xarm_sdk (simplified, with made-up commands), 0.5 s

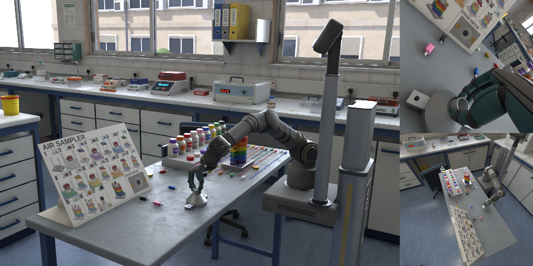R 331 469 59, 0 0 -100, 96 -28 0, 18, tips 13 22 104, 18 52 105, 4 52 105. Base. Camera -364 1621 606, 50 -84 -24, -86 -51 1
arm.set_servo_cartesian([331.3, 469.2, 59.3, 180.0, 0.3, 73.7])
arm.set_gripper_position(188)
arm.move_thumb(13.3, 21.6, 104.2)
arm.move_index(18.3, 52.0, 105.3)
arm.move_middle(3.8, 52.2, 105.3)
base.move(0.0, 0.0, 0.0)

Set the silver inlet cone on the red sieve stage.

arm.set_servo_cartesian([335.7, 448.1, 145.6, 180.0, 0.3, 73.7])
arm.set_gripper_position(32)
arm.move_thumb(14.1, 38.9, 99.8)
arm.move_index(17.0, 41.2, 101.8)
arm.move_middle(4.1, 47.2, 103.2)
base.move(0.0, -0.2, 0.0)
